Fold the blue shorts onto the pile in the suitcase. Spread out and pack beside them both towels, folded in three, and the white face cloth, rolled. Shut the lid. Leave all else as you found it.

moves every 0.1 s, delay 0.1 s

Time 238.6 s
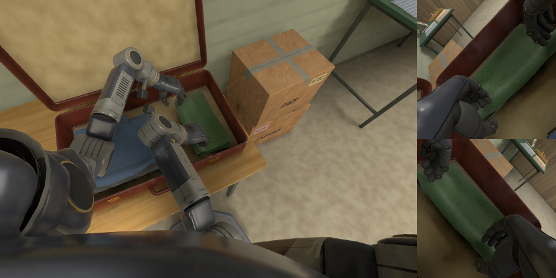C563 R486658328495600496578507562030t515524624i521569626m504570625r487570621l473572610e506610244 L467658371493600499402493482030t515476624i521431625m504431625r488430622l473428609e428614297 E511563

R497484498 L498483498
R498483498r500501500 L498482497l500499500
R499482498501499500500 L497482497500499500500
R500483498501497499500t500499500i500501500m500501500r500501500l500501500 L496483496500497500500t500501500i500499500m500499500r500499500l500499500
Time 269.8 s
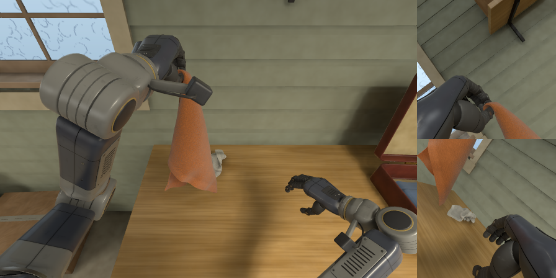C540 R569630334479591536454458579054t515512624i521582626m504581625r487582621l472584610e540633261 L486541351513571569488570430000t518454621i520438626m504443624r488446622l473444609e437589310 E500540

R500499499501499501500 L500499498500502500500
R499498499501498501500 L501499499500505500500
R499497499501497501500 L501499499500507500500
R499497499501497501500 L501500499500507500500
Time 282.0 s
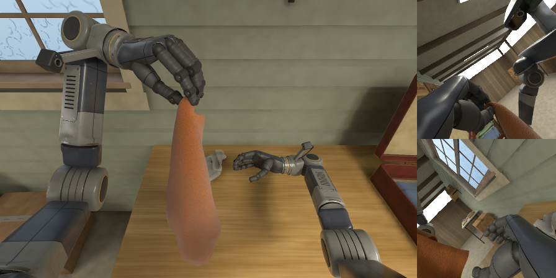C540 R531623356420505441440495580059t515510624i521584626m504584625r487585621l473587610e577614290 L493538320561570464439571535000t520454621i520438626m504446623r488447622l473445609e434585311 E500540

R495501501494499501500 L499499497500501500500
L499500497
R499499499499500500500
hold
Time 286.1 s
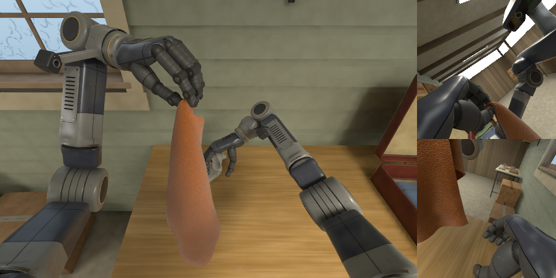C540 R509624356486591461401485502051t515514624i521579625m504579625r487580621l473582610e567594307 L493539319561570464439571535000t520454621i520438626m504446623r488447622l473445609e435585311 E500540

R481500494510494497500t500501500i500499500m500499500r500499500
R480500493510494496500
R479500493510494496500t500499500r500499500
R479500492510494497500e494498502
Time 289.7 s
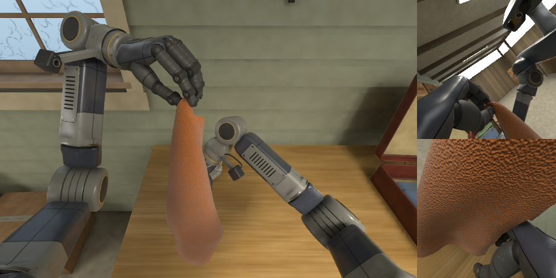C540 R493625334506600502404507472046t515516624i521577625m504577625r487578621l473580609e569603301 L493538319561570464439571535000t520454621i520438626m504446623r488447622l473445609e435585311 E500540

hold
hold
hold
hold
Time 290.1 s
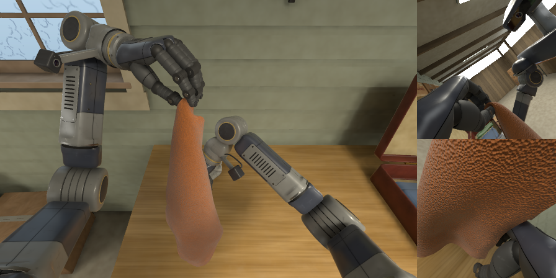C540 R493625334506600502404507472046t515516624i521577625m504577625r487578621l473580609e569603301 L493538319561570464439571535000t520454621i520438626m504446623r488447622l473445609e435585311 E500540

hold
hold
hold
hold
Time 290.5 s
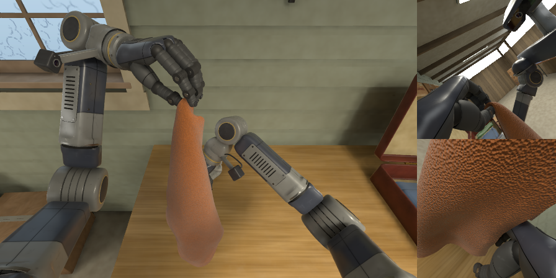C540 R493625334506600502404507472046t515516624i521577625m504577625r487578621l473580609e569603301 L493538319561570464439571535000t520454621i520438626m504446623r488447622l473445609e435585311 E500540

hold
hold
Rt500505500i500495500m500495500r500495500l500494500
hold
Ri500495500m500495500r500495500l500494500
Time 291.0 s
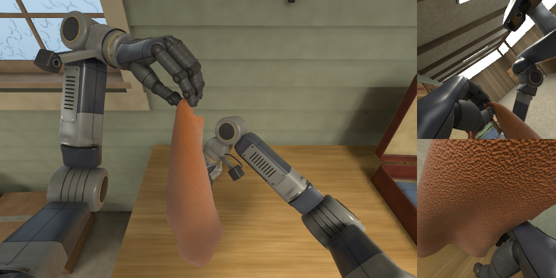C540 R493625334506600502404507472044t515517624i521576625m504576625r487577622l473578609e569603301 L493538319561570464439571535000t520454621i520438626m504446623r488447622l473445609e435585311 E500540

Rt500504500i500496500m500496500r500496500
Rt500501500i500499500m500499500r500497500l500498500
Rt500509498i500495499m500497499r500498500
Rt500501500i500499500m500499500
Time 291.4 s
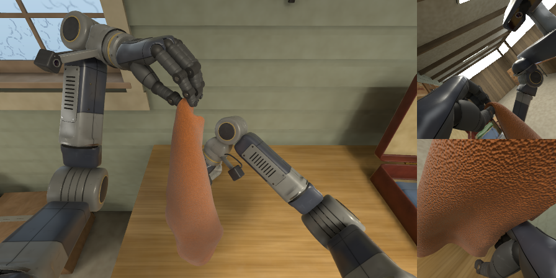C540 R493625334506600502404507472033t515522624i521570625m504571625r487570621l473572609e569603301 L493538319561570464439571535000t520454621i520438626m504446623r488447622l473445609e435585311 E500540

Rt500507499i500496500m500497500
Rt500501501m500496501r500495500l500495500
Rt500503500i500496500m500495500
Rt500502501i500496500m500495500r500495500l500495500
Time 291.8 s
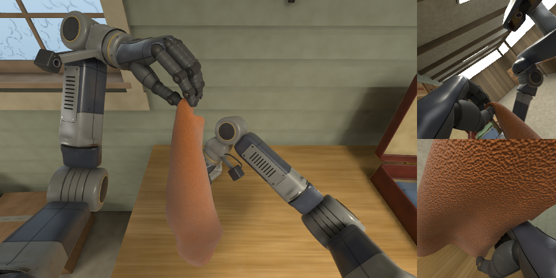C540 R493625334506600502404507472024t515528624i521567625m504568626r487569622l473571609e569603301 L493538319561570464439571535000t520454621i520438626m504446623r488447622l473445609e435585311 E500540

Rt500503500i500496500r500496500l500496500
Rt500501500i500499500
Rt501511497i500494499m500496499
Rt500504500i500496500m500495500r500495500l500496500
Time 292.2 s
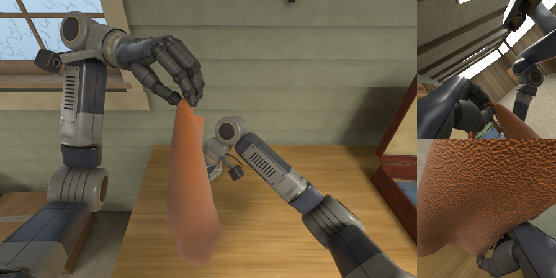C540 R493625334506600502404507472017t515530624i521563625m504563625r487563622l473565609e569603301 L493538319561570464439571535000t520454621i520438626m504446623r488447622l473445609e435585311 E500540

Ri500496500m500495500
Rt499500501i500497500m500495500r500495500l500496500
Rt499503500i500496500m500495500r500495500l500496500
Ri500496500m500495500r500495500l500496500
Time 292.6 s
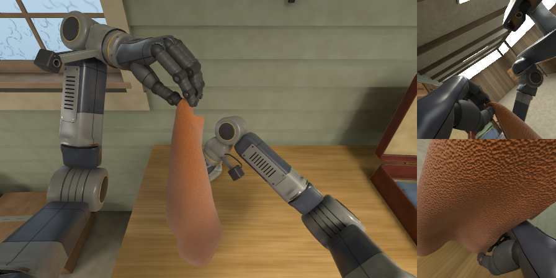C540 R493625334506600502404507472008t515535624i521558625m504557625r487558622l473561609e569603301 L493538319561570464439571535000t520454621i520438626m504446623r488447622l473445609e435585311 E500540

Rt500504500i500496500m500495500r500495500l500496500
Rt500504500i500495500m500494500r500495500l500496500
Rt500505500i500495500m500494499r500495500l500496500
Ri500494499m500494499r500495500l500496500
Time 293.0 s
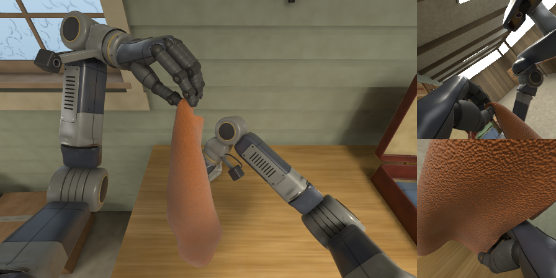C540 R493625334506600502404507472002t515536625i521553626m504552627r487551622l472555609e569603301 L493538319561570464439571535000t520454621i520438626m504446623r488447622l473445609e435585311 E500540

Rt501507498i500496499m500496498l500494500
Rt502519493i499490496m501492496
Rt503530488i498485494m502489495
Rt504535484i498483492m502488494
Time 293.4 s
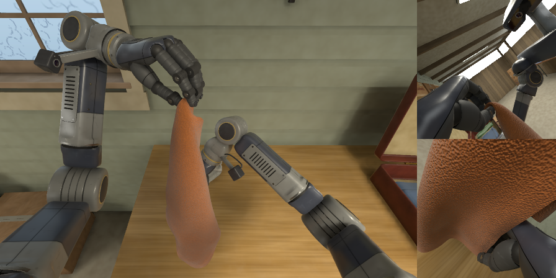C540 R493625334506600502404507472000t515536625i521551626m503551627r487547622l472549609e569603301 L493538319561570464439571535000t520454621i520438626m504446623r488447622l473445609e435585311 E500540

hold
hold
hold
hold
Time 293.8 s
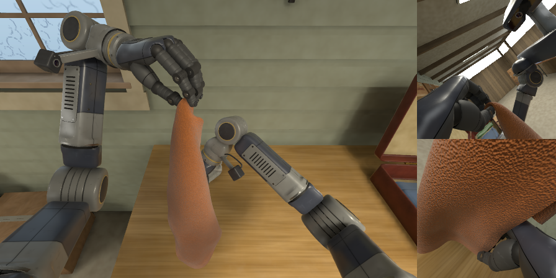C540 R493625334506600502404507472000t516537625i521550625m507552628r487547622l472548609e569603301 L493538319561570464439571535000t520454621i520438626m504446623r488447622l473445609e435585311 E500540

hold
hold
hold
hold
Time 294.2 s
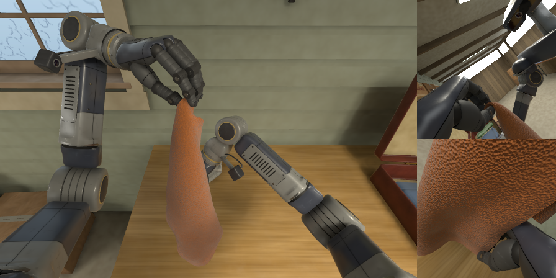C540 R493625334506600502404507472000t516537625i521550625m507552628r487547622l472548609e569603301 L493538319561570464439571535000t520454621i520438626m504446623r488447622l473445609e435585311 E500540

hold
hold
hold
hold
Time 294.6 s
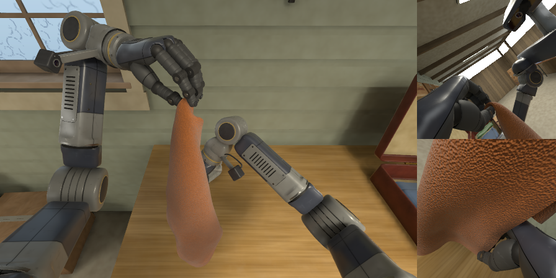C540 R493625334506600502404507472000t516537625i521550625m507552628r487547622l472548609e569603301 L493538319561570464439571535000t520454621i520438626m504446623r488447622l473445609e435585311 E500540

hold
hold
hold
R503499499501502501500 L498500498500498500500
R506499499501504501500 L496500499500496500500
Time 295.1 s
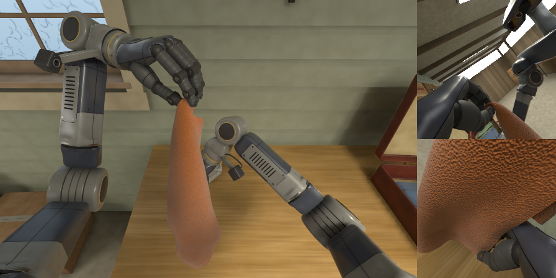C540 R493625334506600502404507472000t516537625i521550625m507552628r487547622l472548609e569603301 L493538319561570464439571535000t520454621i520438626m504446623r488447622l473445609e435585311 E500540

R508499499501504501500 L494501499500495501500
R509499500501504502500 L493501499500494501500
R510499500501505502500 L493501500500494501500
R510499500501506502500 L493502500500494501500
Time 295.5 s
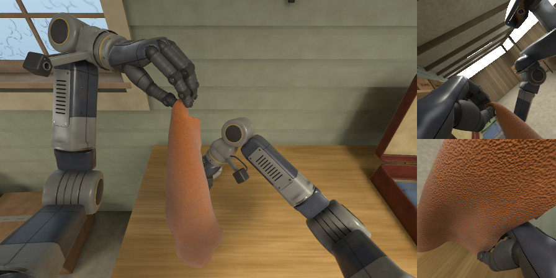C540 R497625335504600503402504479000t516537625i521550625m507552628r487547622l472548609e573606298 L490539320563571469436571530000t520454621i520438626m504446623r488447622l473445609e431587309 E500540

R511499500502506502500 L492502500499493501500
R511498500502506502500 L492502500499492501500
R512497500501507502500 L492503500500492501500
R512498500501507503500 L491503499500492501500e486505493
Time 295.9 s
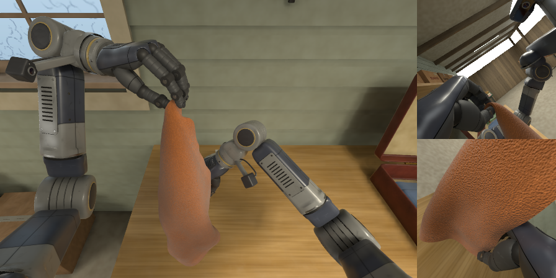C540 R501625335501600505401502489000t516537625i521550625m507552628r487547622l472548609e577609294 L487540320565572475432570522000t520454621i520438626m504445624r488447622l473445609e427589307 E500540

R513498500502507503500 L491504500499491502500
R513497500502508502500 L490504500499491502500
R514496500501508502500 L491504501499491501500
R514496500501508503500 L491505501499490501500
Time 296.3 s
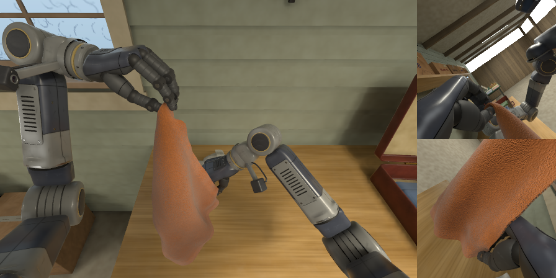C540 R506624336498600508400498500000t516537625i521550625m507553628r487547622l472548609e581613289 L482542322566573484428568512000t520454621i520438626m504445624r488447622l473445609e421592304 E500540

R514496500502509503500 L490506501500490502500t499481490
R514495500502509503500 L490506501500490502500
R515494500502509503500 L490506501499489502500
R515495500502509503500e508506487 L490507501499489502500
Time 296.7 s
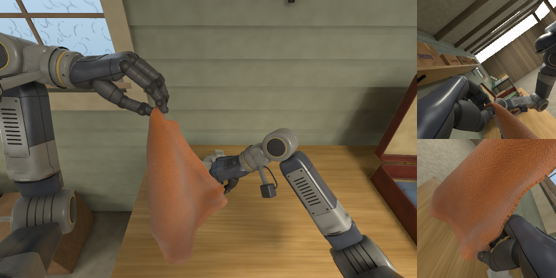C540 R512622337494599510401493512000t515537625i521550625m507553628r487547622l472548609e583616284 L479545323567574492426567501000t520454621i520438626m504445624r488447622l473445609e418594301 E500540

R515494500502510503500 L490508501500489502500
R515494499502510503500m498486492 L490509501499488502500
R514493499502510504500 L490508501499488502500
R514492499502510504500 L491509502499488502500
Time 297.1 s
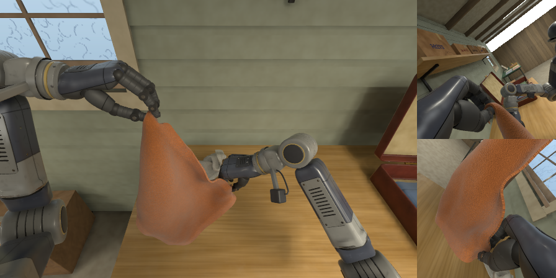C540 R518620337491599514404488526000t515537625i521550625m506553628r487547622l472548609e585619278 L474549325565576503425565487000t520454621i520438626m504445624r488447622l473445609e413598297 E500540

R514492500502510503500 L491510502499488502500
R514492500502510503500 L491510502500488502500
R514491500503510504500 L492510502500488502500
R514491499503511504500 L492510502499488502500
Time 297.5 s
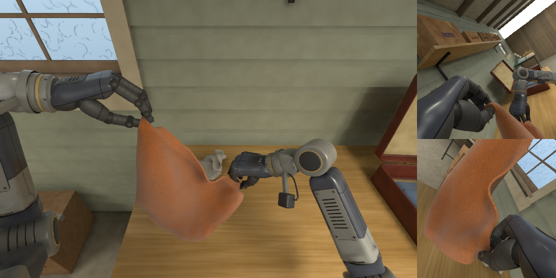C540 R525616338488597520411480541000t515538625i521550625m504552627r487547622l472548609e586623271 L469554327561578515427562471000t519454621i520438626m504445624r488447622l473445609e410603291 E500540

R514491499502511503500 L492511502499488502500
R513491499502510503500 L492512502499488502500
R512490499502510504500 L493512503499487502500
R512490499502510504500 L494512503499487502500
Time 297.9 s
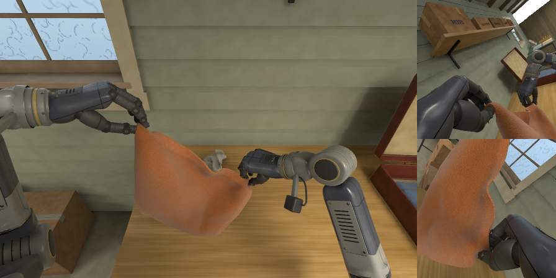C540 R530612338486596526420474554000t515539625i521551626m504551627r487547622l472548609e585625266 L465559329555580524432559457000t519454621i520438626m504445624r488447622l473445609e409607286 E500540

R512490499502510503500 L494512502500488502500
R511490499502510503500m501488494 L494512502500488502500e498509488
R510489499502510504500 L495512502499488502500
R510488499502510504500 L495512503499489502500
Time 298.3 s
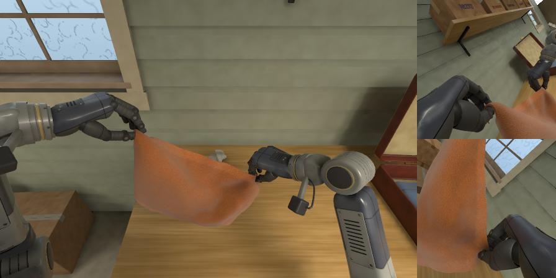C540 R535608338485594530430469564000t515540625i521551626m505550626r487547622l472548609e584627264 L463564331548582532439558446000t519454621i520438626m504444624r488447622l473445609e408610282 E500540

R509489499502510503500 L496512503499489502500
R509489499502510503500 L496512503499489502500
R509489499502509503500 L496512503499489502500
R508490498502509503500 L497512502500489502500
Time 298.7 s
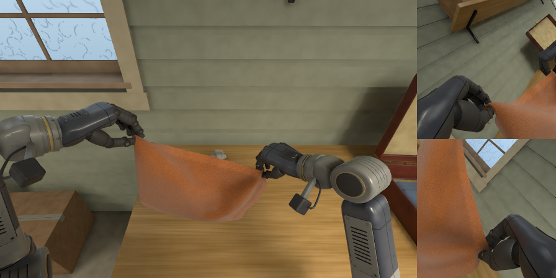C540 R539602339485592536444462573000t516540625i521551626m506550627r487547622l472548609e583627263 L460571333539584539449555434000t519454621i520438626m504444624r488447622l473445609e410615277 E500540

R507490498502509503500 L498512502500489502500
R507489499502508503500 L498512502499490501500
R506489499502508503500 L498512503499491501500
R505490499502508503500e503499501 L499512503499491502500i500519493
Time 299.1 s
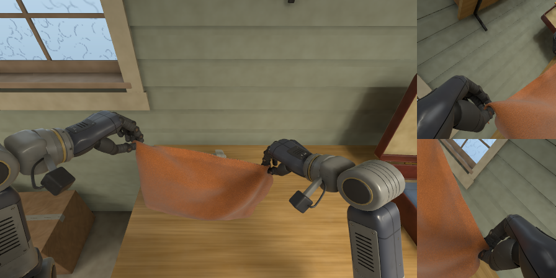C540 R542598339486591540454458578000t515540625i521551626m506550627r487547622l472548609e583628263 L459575334531585543458553427000t519454621i520438626m504444624r488447622l473445609e412618275 E500540

R504490498502508503500 L499511502500491502500
R505490498502507503500 L499510502500491501500
R504491498502507502500 L500510502499492501500
R503491499501506502500 L500510502499492501500
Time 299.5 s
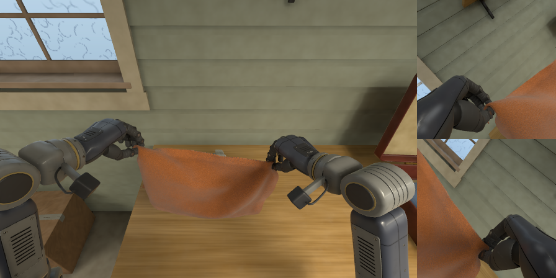C540 R545594339487589545467454582000t515540625i521551626m506551627r487547622l472548609e583627264 L458581336522586547468552420000t519454622i521438626m504444624r488447622l473445609e416622272 E500540

R503492499501506502500 L500509502500493502500
R503492499501506502500 L500508502500494502500
R502492498501505502500 L500508501500494501500
R502493498501505502500 L500507501500494501500
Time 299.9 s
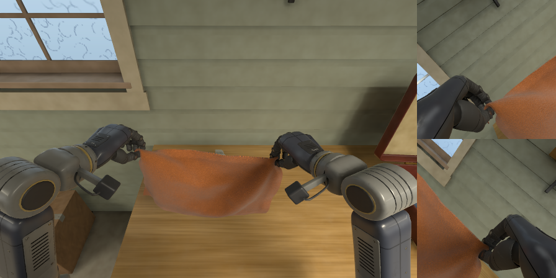C540 R546591339488588547475452584000t515540625i521551626m506551627r487547622l472548609e584626265 L457585338516586548475550417000t519454622i521438626m504444624r488447622l473445609e418624270 E500540

R502494498501505501500 L500506501500494501500
R502494499501504501500 L501506500499495501500
R501496499
hold
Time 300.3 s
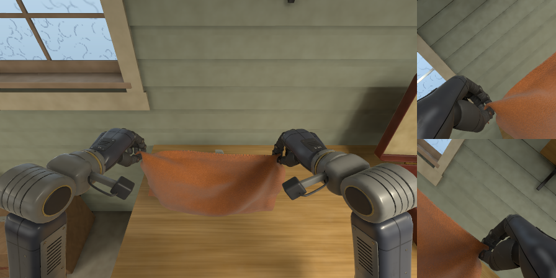C540 R547588339489587549482450585000t515540624i521551626m506551627r487547622l472548609e584625268 L457588339511587548481550415000t518454622i521438626m504444624r488447622l473445609e421626269 E500540

hold
L499499499
hold
hold
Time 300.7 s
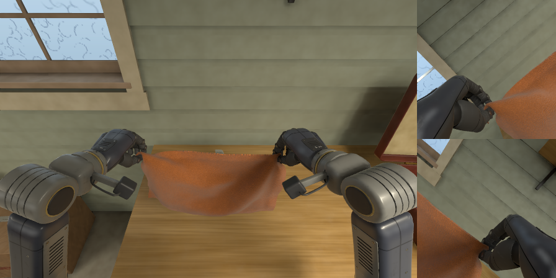C540 R547588339489587549482450585000t515540624i521551626m506551627r487547622l472548609e584625268 L457588339511587548481549415000t518454622i521439626m504444624r488447622l473445609e421626269 E500540

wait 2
B500499500
B499493500
B498483500
B496472500
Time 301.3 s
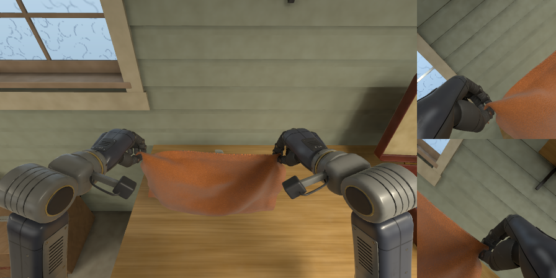C540 R547588339490587549482450585000t515540624i521551626m506551627r487547622l472548609e585625268 L457589339511587548482549415000t518454622i521439626m504444624r488447622l473445609e422626269 E500540

L507498498501500500500 B495464500
B494456500
B494449500
B493444500
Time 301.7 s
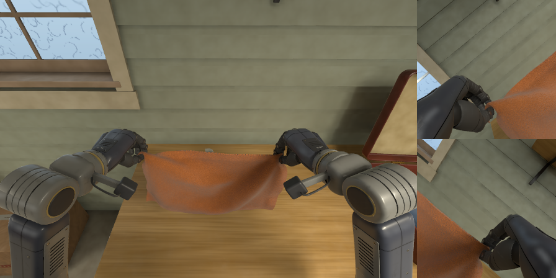C540 R547588339489587549482450585000t515540624i521551626m506551627r487547622l472548609e585625267 L458588339511587549481550415000t518454622i521438626m504444624r488447622l473445609e422626269 E500540

B492440500
B492436500
L501499498 B492434500
B491435500
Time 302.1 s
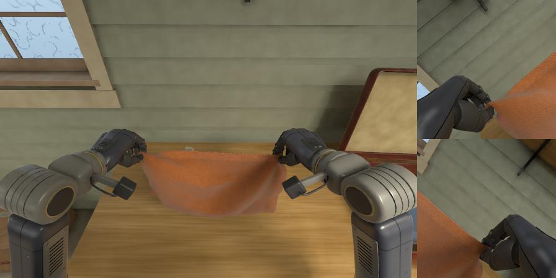C540 R547588339489587549482450585000t515540624i521551626m506551627r487547622l472548609e585625268 L458588339511587549482550415000t518454622i521439626m504444624r488447622l473445609e422626268 E500540

B491436500
B492438500
B493443500
B494448500
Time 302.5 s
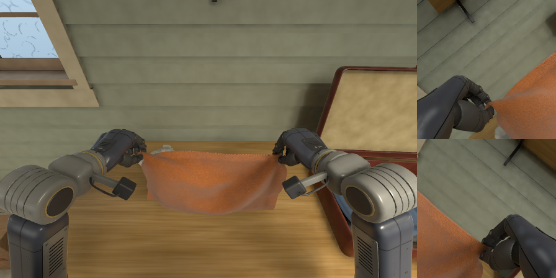C540 R547588339489587549482450585000t515540624i521551626m506551627r487547622l472548609e584625268 L457588339511587549482550415000t518454622i521439626m504444624r488447622l473445609e421626268 E500540

B494455500
B495462500
B496471500
B497480500
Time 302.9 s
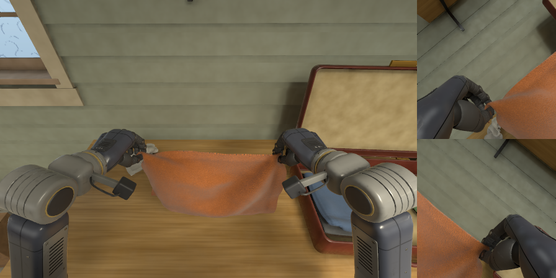C540 R546588339489587549482450585000t515540624i521551626m506551627r487547622l472548609e583625268 L457588339511587549481550415000t518454622i521439626m504444624r488447622l473445609e420626268 E500540

B499489500
hold
hold
hold
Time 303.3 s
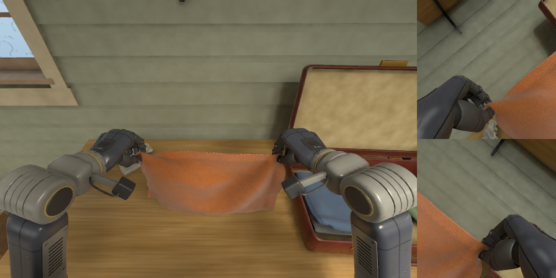C540 R546588339489587549482450585000t515540624i521550626m506551627r487547622l472548609e583625268 L457588339511587549482550415000t518454622i521439626m504444624r488447622l473445609e420627268 E500540

hold
hold
hold
hold
